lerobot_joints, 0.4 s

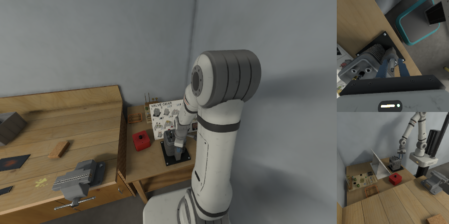R joints 3 13 141 0 26 114, 383 -19 157, 0 0 -100, -89 46 0, 29. Torso joints 523. Base. Camera 8 132 785, 75 -16 -64, -21 -98 0
{"j1.pos": 3.5, "j2.pos": 12.7, "j3.pos": 141.1, "j4.pos": 0.2, "j5.pos": 26.2, "j6.pos": 113.7, "grip.pos": 27, "t1.pos": 523.1, "forward.pos": 0.0, "left.pos": 0.0, "turn_left.pos": 0.0}

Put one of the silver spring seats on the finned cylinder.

{"j1.pos": 3.5, "j2.pos": 4.1, "j3.pos": 138.3, "j4.pos": 0.1, "j5.pos": 37.4, "j6.pos": 113.8, "grip.pos": 27, "t1.pos": 523.1, "forward.pos": -0.2, "left.pos": 0.0, "turn_left.pos": 0.0}
